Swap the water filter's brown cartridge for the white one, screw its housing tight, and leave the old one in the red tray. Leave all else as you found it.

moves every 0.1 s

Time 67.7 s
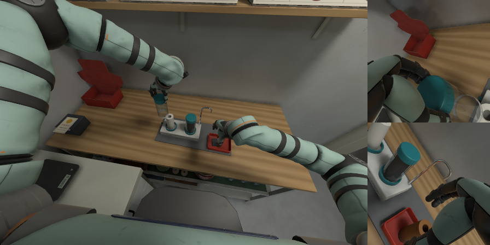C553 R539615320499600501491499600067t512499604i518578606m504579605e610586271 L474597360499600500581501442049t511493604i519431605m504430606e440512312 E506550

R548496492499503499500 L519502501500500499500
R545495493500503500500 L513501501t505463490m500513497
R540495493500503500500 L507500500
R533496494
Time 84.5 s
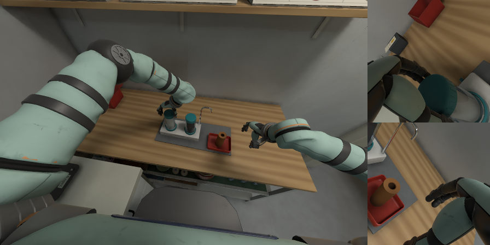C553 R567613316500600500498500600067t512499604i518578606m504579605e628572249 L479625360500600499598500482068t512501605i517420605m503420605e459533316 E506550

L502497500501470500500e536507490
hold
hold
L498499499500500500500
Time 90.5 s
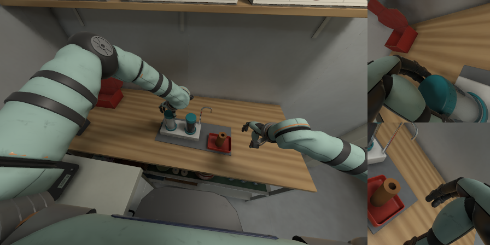C553 R567613316500600500498500600067t512499604i518578606m504579605e628572249 L479625361500600500584500446069t513502605i518420605m503420606e451530317 E506550

L499499498499448501500e540516495
L499500498500452501500e550513489
L501497500501470500500e536507490
L503496500
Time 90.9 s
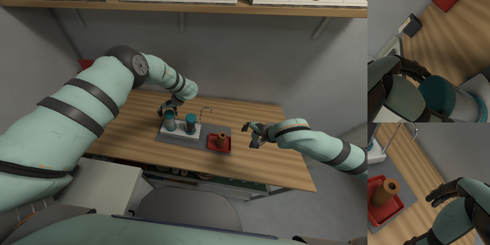C553 R567613316500600500498500600067t512499604i518578606m504579605e628572248 L479625360500600500600500498069t513502605i518420605m503420606e467535314 E506550

hold
hold
L498499499500501500500t500497500i499503500m500502500
L499499499500503500500t500492500i499505500m500508500
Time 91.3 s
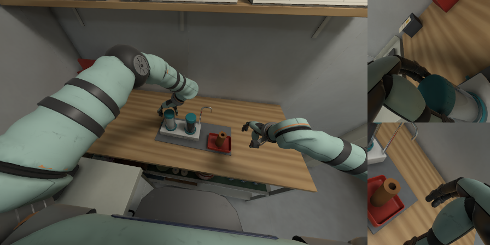C553 R567613316500600500498500600067t512499604i518578606m504579605e628572249 L480625360500600500600500498066t513500605i518422605m503421606e468535314 E506550

L499498499t500490500i500505500m500510500
Lt499496500i500505500m500505500
Li500505500m500504500
Lt500494500m500502499
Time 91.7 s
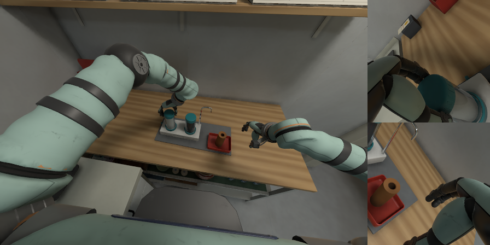C553 R567613316500600500498500600067t512499604i518578606m504579605e628572249 L480625360500600500600500496054t513495605i518428605m503428606e468534313 E506550

L498499499500504499500t501479498i500511500m500507499e494500502
L499499499500511500500t502466494i500519498m501510498e490497502
L498499499500527500500t502465492i500520497m501511498e482492505
L498499500500543500500t502469493m501512498
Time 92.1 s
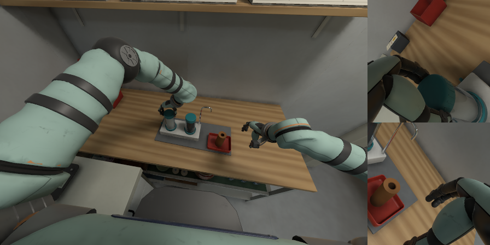C553 R567613316500600500498500600067t512499604i518578606m504579605e628572249 L479625360500600500594500467050t513492605i518430605m503430605e463532315 E506550

L498499500500550500500t501473495i499516498m500510498
L498499499500552500500t502479497i499512499m500507499e455492506
L498500499500552499500t501484498i499508499m500505499e434508509
L498499500500551499500t499488499i500506499m500504499
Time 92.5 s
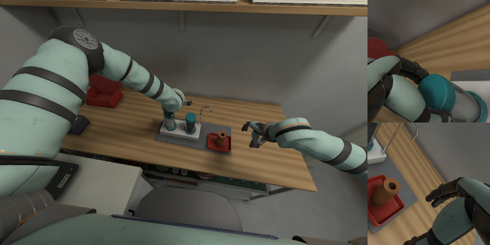C553 R567613316500600500498500600067t512499604i518578606m504579605e628572249 L479625360499600500552500415051t514493605i518429605m503430605e444528317 E506550

L498499500500551499500t499491500i500504500m501503500
L499499499500552499500t498493500i500502500m501501500
L499499499500552499500t498493500i500501500
L498499499500552499500t498491500i500504500m500503500e473500494
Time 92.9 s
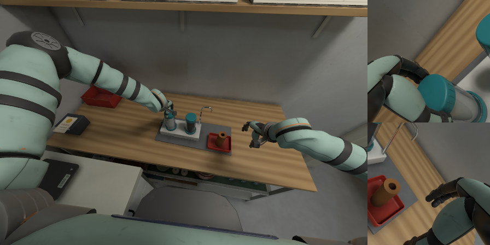C553 R567613316500600500498500600067t512499604i518578606m504579605e629572249 L480625361499600500468500405052t513494605i518428605m504429605e425530316 E506550

L498499499500553499500t499486499i500508500m500505499
L499499499500552499500t500482498i500511499m500507499
L499499500501552499500t500482498e521492503
L499498500500552499500e520505506
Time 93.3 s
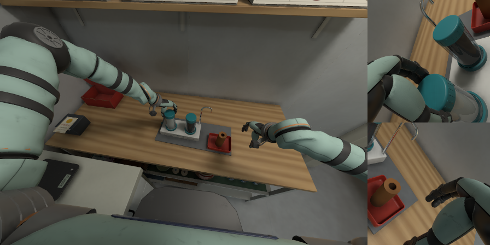C552 R567613316500600500498500600067t512499604i518578606m504579605e629572249 L480626361500600501415501448051t514493605i518429605m503430605e427526315 E506550

L500498499500552500500t499484499i499509500m500505500e512518507
Re500501500 L499499499500552501500t499487499i499507500e504532507
L498499499500552501500t499488499i499505500m501504499e507540508
L498499499500552501500t499489499i500505500m501503499
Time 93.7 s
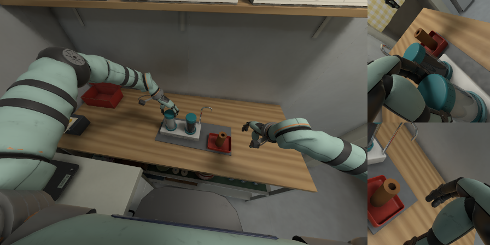C553 R567613316500600500498500600067t512499604i518578606m504579605e629572248 L480625360500600501406500533051t513492605i517428605m503429606e430537318 E506550

L498500500500552501500m501504499
L499500500500548500500i500508499m500506499e543542502
L499499499500529500500t499490499i500510499m500507499
L498499498500510501500t499489499
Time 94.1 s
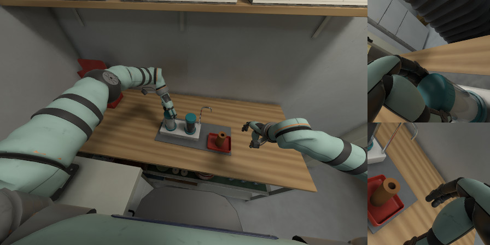C553 R567613316500600500498500600067t512499604i518578606m504579605e628572248 L479626360500600500437500578051t513492604i518428605m503429605e443551319 E506550

Lt499490499i500508500
L498499499500500500500t500491499i500506500m501505499
Lt500492500m501505500
Lt500493500
Lt500495500i500504500m500504500
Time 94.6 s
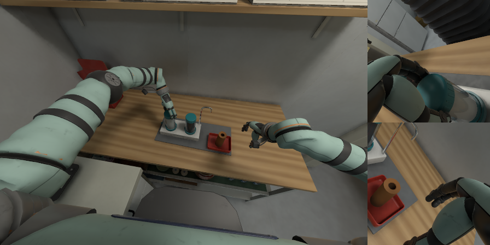C553 R567613316500600500498500600067t512499604i518578606m504579605e628572249 L480626360500600500438500578052t512493604i518428605m503428605e445552319 E506550

L499499499500501500500t500498500i500501500m500501500
L499499499500502500500t500500499i500499500m500499500
L498499499501496500500t500501500i500499500
L498499499501486500500t500502500i500498500m500498500
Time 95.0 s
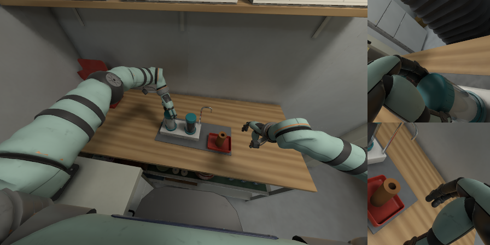C553 R567613316500600500498500600067t512499604i518578606m504579605e628572248 L480626361500600500438500579054t513493604i518426605m503427606e444551319 E506550

L498499499500468500500t500503500i500498500m500498500
L499498499500453500500t500506500i500495500m500495500
L499497498500446499500t500507500i499493500m500492499
L499497498500445499500t500505500i499495500m500495499
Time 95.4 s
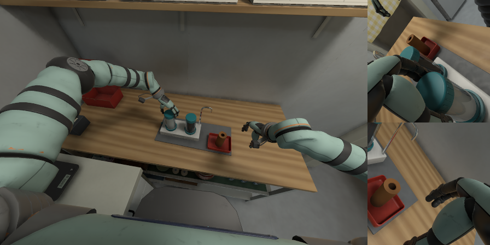C553 R567613316500600500498500600067t512499604i518578606m504579605e629572248 L480626360499600500404499526064t512499604i518421605m503422605e427541318 E506550

L500496499500444499500i500499500m500498500
L501497498500444499500
L502498498501445499500
L501498499501445499500
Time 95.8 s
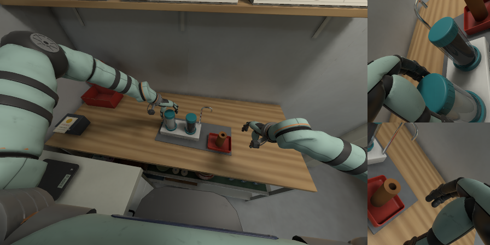C553 R567613316500600500498500600067t512499604i518578606m504579605e629572249 L480626360500600500416500446068t512501604i518420605m503420605e425528315 E506550

L500498500500445500500e542475500
L498498500501445500500e538487501
L497498499501444501500e526499502
L497499498500444501500e515513505
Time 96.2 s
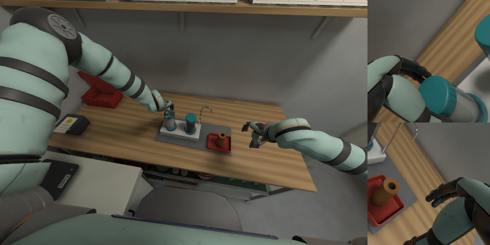C553 R567613316500600500498500600067t512499604i518578606m504579605e628572249 L480625361502600501473501404068t512501604i518420605m503420605e438522315 E506550

L498500498499445501500e510523507
L499499498499445501500e513529508
L499499497499445501500
L499500497500445501500
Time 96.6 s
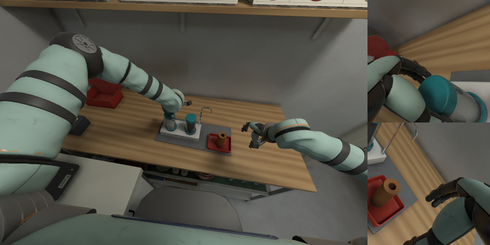C552 R567614316500600500498500600067t512499604i518578606m504579605e629572248 L480626361501600500562499422068t512501604i518420605m503420605e445531318 E506550

L500499498500445501500
L500499498499448501500e546511494
L501498498500468501500
L501497499501489500500e516502497
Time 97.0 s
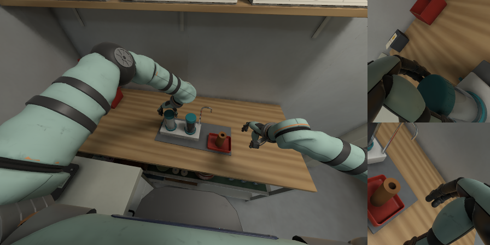C553 R567613316500600500498500600067t512499604i518578606m504579605e628572248 L479626360500600500598500479068t512501604i518420605m503420605e460535316 E506550

L499497499
L498498499
Lt500495500i500504500m500503500
L499499499500502501500t500493500i500506500m500505500
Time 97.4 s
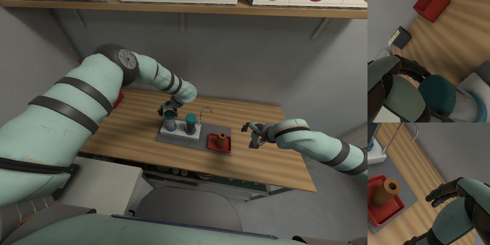C552 R567614316500600500498500600067t512499604i518578606m504579605e628572249 L480626361500600500598500480067t512500604i518421605m503420605e462535316 E506550

L500499499500503501500i500506500
Lt500494500i500506500m500505500
Lt500499500i500506500m500505500
Li500506500m500505500
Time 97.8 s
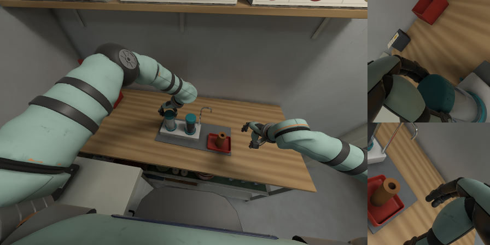C552 R567614316500600500498500600067t512499604i518578606m504579605e628572248 L480626361499600500598501478055t512495604i518428605m504426605e462535316 E506550

Li500501500m500505500
Lm500505500
L499498499500501499500t500498500i499501500m500500499
L500498499500505499500t501484500i499510500m500503499
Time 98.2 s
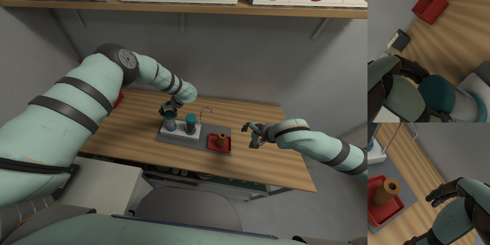C552 R567614316500600500498500600067t512499604i518578606m504579605e628572248 L480626361500600500597500477054t513496604i518429605m503430605e462534316 E506550

L500499499500513500500t502471496i499518498m500508498
L499499499500530500500t503462491i499525495m500513497
L498499499500546500500t502464491
L498499499500553500500t502464491i500526495m501514498e457493505
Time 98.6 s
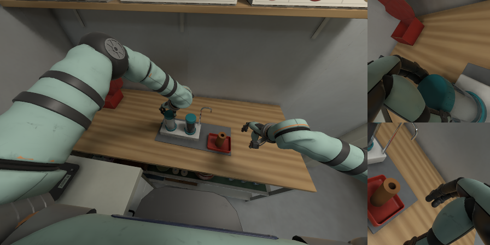C552 R567614316500600500498500600067t512499604i518578606m504579605e628572249 L480626361500600500579500439050t513492604i517430605m503430605e455529316 E506550

L498499499500555500500e440505506
L498499499500555499500
L498499499500554499500
L499499499500554499500e457501494
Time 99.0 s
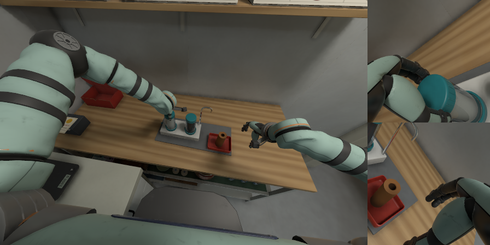C553 R567613316500600500498500600067t512499604i518578606m504579605e629572248 L480626360499600500508500400049t513493605i519430605m504431605e433530317 E506550

L499499499500555499500
L498499499500555500500
L498499499500552500500
L498499499500539499500
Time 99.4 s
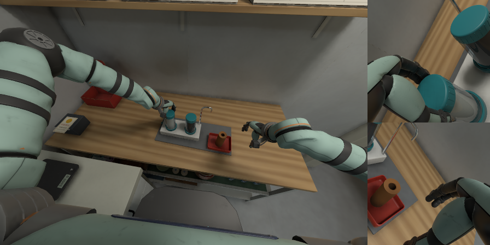C553 R567613316500600500498500600067t512499604i518578606m504579605e629572248 L480626360499600500433499426049t512492605i519430605m504430606e424527315 E506550

L498499499500524499500
L498499499500517500500
L498499499500516500500e509500502
L498499499500516500500
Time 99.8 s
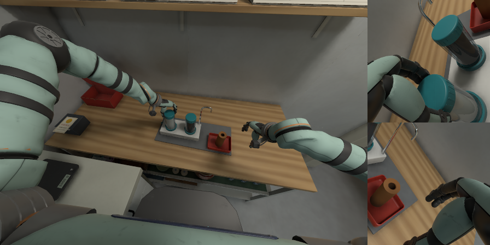C553 R567613316500600500498500600067t512499604i518578606m504579605e628572248 L480626360500600500413500451049t512492605i519430605m504430606e427526315 E506550

L498499499500515500500
L498499499500515500500
L498499499500516500500e504508503
L498499499500516500500e500511503
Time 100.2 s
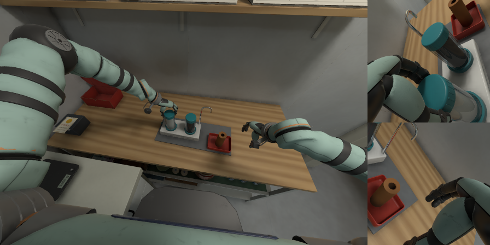C553 R567613316500600500498500600067t512499604i518578606m504579605e628572248 L480626360500600500404500473049t512492605i519430605m504430606e429528316 E506550

L498499499500516500500
L498499499500515500500e501511503
Re499501501 L498499499500515500500e499514503
L498499499500516500500
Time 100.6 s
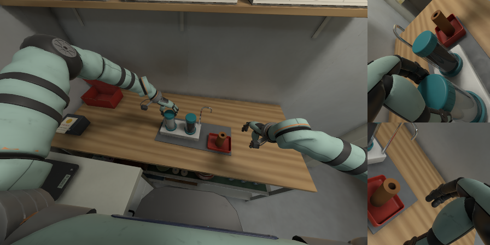C553 R567613316500600500498500600067t512499604i518578606m504579605e628572248 L480626360500600500400500497049t514492605i518430605m503430606e429532317 E506550

L498499499500517500500e501516503
L498499499500517500500
L498499499500516500500e502516502
L498499498500516500500t498465491m501513497
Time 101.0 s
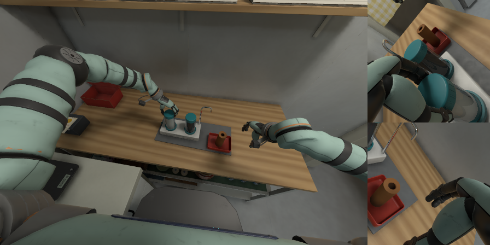C553 R567613315500600500498500600067t512499604i518578606m504579605e628572248 L480626360500600500402500521049t516492605i517429605m503431606e429537318 E506550

L498499498500516500500
L498499498500517500500t496465491
L498499498500516500500
L498499498500513500500t493465490i501527494
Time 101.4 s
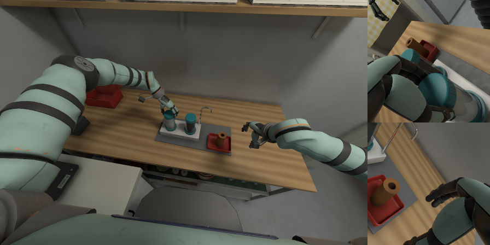C553 R567613315500600500498500600067t512499604i518578606m504579605e628572248 L480626360500600500409500542048t520492605i516429605m502432605e433542318 E506550

L498499497501509500500
L497499497501508500500t487465490
L497499497500508500500
L498499497500508500500t485466490i502528494m504512497e505510501
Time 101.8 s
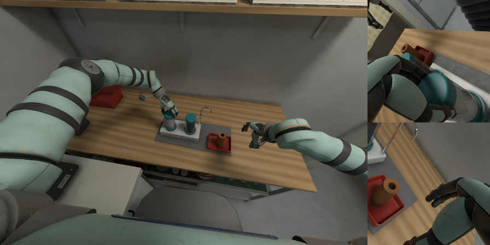C553 R567613315500600500498500600067t512499604i518578606m504579605e628572248 L480626361500600500414500550047t522491604i516429605m501432605e435544319 E506550

L498498498500499500500t484466490e501501500
Lt482465489
L498499498
Lt482465489
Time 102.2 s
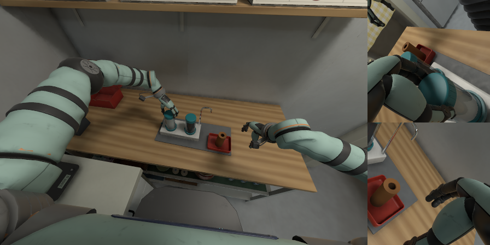C553 R567613316500600500498500600067t512499604i518578606m504579605e628572248 L480626361500600500412500547048t520491604i517429605m502431605e435544319 E506550

hold
L499499499500500500500
hold
hold
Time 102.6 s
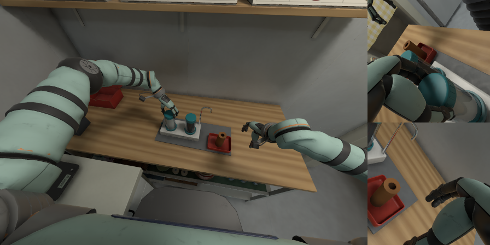C552 R567613316500600500498500600067t512499604i518578606m504579605e628572249 L480626361499600499411500545048t519491604i517429605m502431605e435543319 E506550

hold
Lt489468492i501524496m503511498
L499498499501503499500t495488499i501510500m502505500
L499498498502501499500t499500500i500499500m500499500
L499499498501499500500t499501500
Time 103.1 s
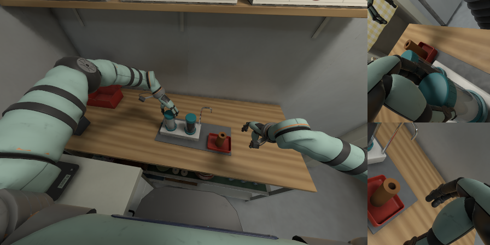C553 R567613316500600500498500600067t512499604i518578606m504579605e628572248 L480626361500600501410500544051t521493604i517427606m502430606e434543319 E506550

L499499498500498500500t498501500i500499500m500498500
L499498498500497500500t499502500i500499500m500498500
L499498499500496500500t499504500i500496500m500496500
L499496499500496499500t496511499i500489499m501490499
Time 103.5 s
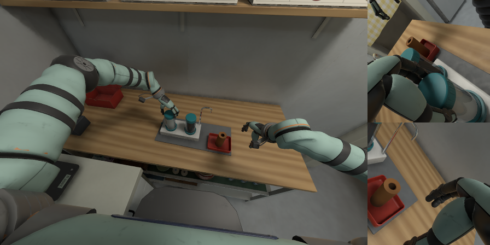C553 R567613316500600500498500600067t512499604i518578606m504579605e629572248 L480626361500600500408500538057t519496604i517424605m501427605e433542319 E506550

L499485498t495513500i500488500m501486500
L499474497500499500500t495514499m501485500
L495470491500496500500i500494499m501490500
L490473485500492500500t498504499
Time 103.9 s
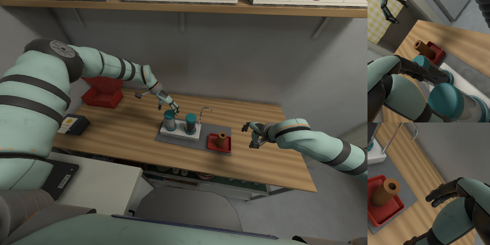C553 R567613316500600500498500600067t512499604i518578606m504579605e628572248 L479616358500600501406500533080t514510603i517412604m503411605e428533317 E506550

L484482478500488500500e468478488
L480491473500485500500
L479496472500483499500
L479496471499483499500
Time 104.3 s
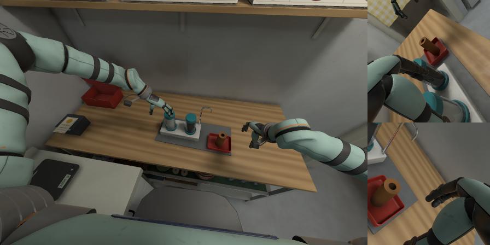C552 R567613316500600500498500600067t512499604i518578606m504579605e629572248 L471613348500600501401500510080t513511603i517411604m503410605e414523310 E506550

L480496471499483500500
L481497472499484500500
L483497475499486500500
L485497479499487500500
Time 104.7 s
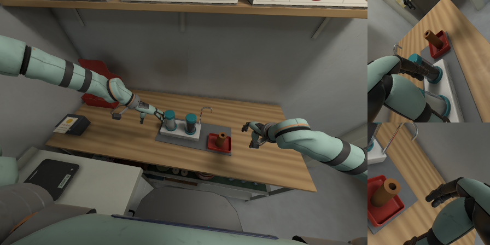C552 R567613316500600500498500600067t512499604i518578606m504579605e629572249 L463612337500600501401501486080t513511603i517411604m503410605e403516301 E506550

L488497483499490500500
L491498488500493500500
L495499493
hold
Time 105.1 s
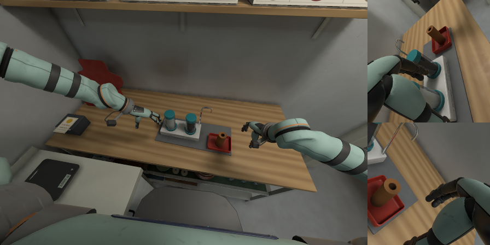C552 R567613316500600500498500600067t512499604i518578606m504579605e629572249 L459611332501600501403501478080t513511603i517411604m503410605e399514297 E506550

hold
hold
L500498499
hold
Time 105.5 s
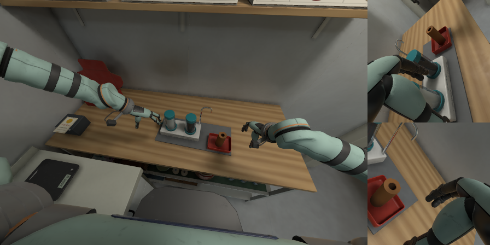C552 R567613316500600500498500600067t512499604i518578606m504579605e629572249 L459611332500600501403501478080t513511603i517411604m503410605e399514297 E506550

hold
hold
hold
hold
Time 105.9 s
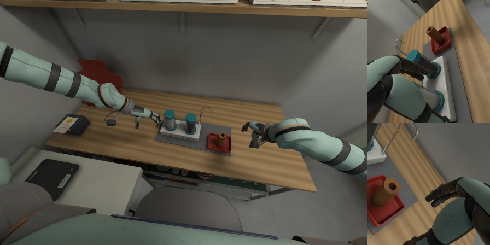C552 R567613316500600500498500600067t512499604i518578606m504579605e629572249 L459611332500600501402501478080t513511603i517411604m503410605e399514297 E506550

done
